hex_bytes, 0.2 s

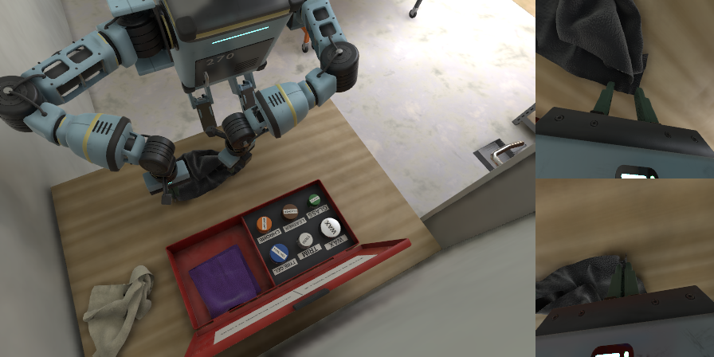R -243 828 361, -4 100 -4, -89 -5 -44, 2. L -64 834 467, -9 99 8, 63 -1 77, 36. Base. Camera 1690, 4 89 45, 100 -5 0

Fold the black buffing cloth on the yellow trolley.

800800800800800800FDA80080386F80174085CAC3800800800
